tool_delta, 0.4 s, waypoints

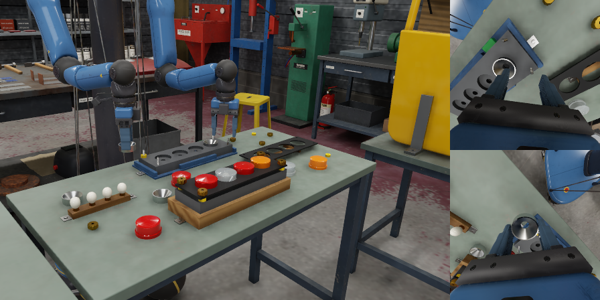R -298 427 1170, 0 100 0, -13 0 99, 52. L 11 441 1349, 0 100 0, 99 0 -13, 63. Base. Camera 525, 1 35 94, 100 -3 0

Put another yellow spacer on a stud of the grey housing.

R500500500500500500494 L500500500500500500500 B559531565
